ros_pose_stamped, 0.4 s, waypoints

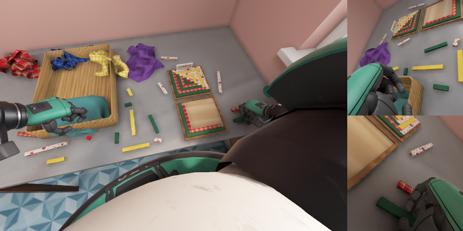R 189 -468 2, -3 1 -100, 99 -16 -3, 4, tips 18 33 106, 18 60 107, 7 44 71, -10 40 63, -21 39 57. L 378 152 173, 1 0 -100, -37 93 -1, 9, tips 17 -30 106, 17 -65 108, 7 -44 74, -10 -40 66, -22 -39 59. Base. Head -27 61. Camera 74 -30 603, 40 -23 -89, -46 -89 2
right_pose: {position: {x: 0.1895, y: -0.4685, z: 0.0022}, orientation: {x: -0.760, y: -0.649, z: 0.008, w: 0.014}}
right_gripper: {position: 0.0036}
right_thumb: {thumb_x: 0.0177, thumb_y: 0.0329, thumb_z: 0.1060}
right_index: {index_x: 0.0183, index_y: 0.0595, index_z: 0.1074}
right_middle: {middle_x: 0.0066, middle_y: 0.0435, middle_z: 0.0713}
right_ring: {ring_x: -0.0098, ring_y: 0.0404, ring_z: 0.0630}
right_little: {little_x: -0.0210, little_y: 0.0394, little_z: 0.0572}
left_pose: {position: {x: 0.3778, y: 0.1524, z: 0.1726}, orientation: {x: -0.187, y: 0.982, z: -0.002, w: 0.006}}
left_gripper: {position: 0.0089}
left_thumb: {thumb_x: 0.0175, thumb_y: -0.0302, thumb_z: 0.1064}
left_index: {index_x: 0.0175, index_y: -0.0645, index_z: 0.1082}
left_middle: {middle_x: 0.0066, middle_y: -0.0437, middle_z: 0.0737}
left_ring: {ring_x: -0.0099, ring_y: -0.0403, ring_z: 0.0659}
left_little: {little_x: -0.0216, little_y: -0.0386, little_z: 0.0590}
base: {forward: 0.0000, left: 0.0000, turn_left: 0.000}
head: {pan: -0.478, tilt: 1.058}

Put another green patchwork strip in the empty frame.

right_pose: {position: {x: 0.1921, y: -0.4617, z: 0.0217}, orientation: {x: -0.746, y: -0.666, z: 0.008, w: 0.014}}
right_gripper: {position: 0.0000}
right_thumb: {thumb_x: 0.0177, thumb_y: 0.0388, thumb_z: 0.1040}
right_index: {index_x: 0.0193, index_y: 0.0525, index_z: 0.1045}
right_middle: {middle_x: 0.0066, middle_y: 0.0436, middle_z: 0.0662}
right_ring: {ring_x: -0.0097, ring_y: 0.0404, ring_z: 0.0591}
right_little: {little_x: -0.0209, little_y: 0.0394, little_z: 0.0544}
left_pose: {position: {x: 0.3778, y: 0.1525, z: 0.1726}, orientation: {x: -0.188, y: 0.982, z: -0.002, w: 0.006}}
left_gripper: {position: 0.0091}
left_thumb: {thumb_x: 0.0174, thumb_y: -0.0295, thumb_z: 0.1069}
left_index: {index_x: 0.0178, index_y: -0.0637, index_z: 0.1082}
left_middle: {middle_x: 0.0065, middle_y: -0.0435, middle_z: 0.0738}
left_ring: {ring_x: -0.0099, ring_y: -0.0402, ring_z: 0.0656}
left_little: {little_x: -0.0213, little_y: -0.0386, little_z: 0.0590}
